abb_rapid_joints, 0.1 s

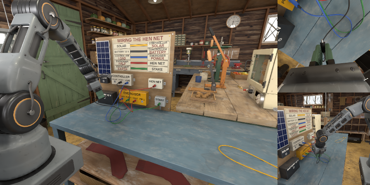R joints -18 24 108 -26 41 78, 520 95 129, 25 -22 -94, -66 -76 0, 12. Torso joints 485. Base. Camera -89 -457 375, 87 41 -28, 43 -90 -1
MoveAbsJ [-18.3,23.6,107.7,-25.7,41.5,77.5], vmax, fine, tool0;
g_MoveTo 12.5;
Set_torso [484.8];
Set_base [0.0,0.0,0.0];

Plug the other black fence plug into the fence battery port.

MoveAbsJ [-21.1,28.6,103.1,-23.2,37.3,64.8], vmax, fine, tool0;
g_MoveTo 0.2;
